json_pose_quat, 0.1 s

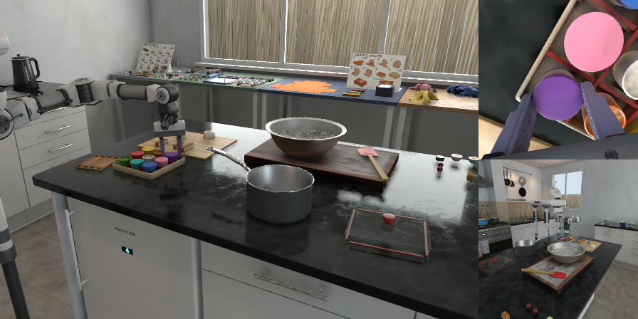R 660 -381 44, 0 -1 -100, -68 73 -1, 48. Base. Camera -433 -1302 557, 81 47 -36, 50 -87 0
{"arm": {"position": [0.660, -0.381, 0.044], "rotation": [0.002, 0.368, -0.930, 0.006], "gripper": 0.048}, "base": [0.000, 0.000, 0.000]}

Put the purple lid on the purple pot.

{"arm": {"rotation": [0.002, 0.368, -0.930, 0.003], "gripper": 0.038}}
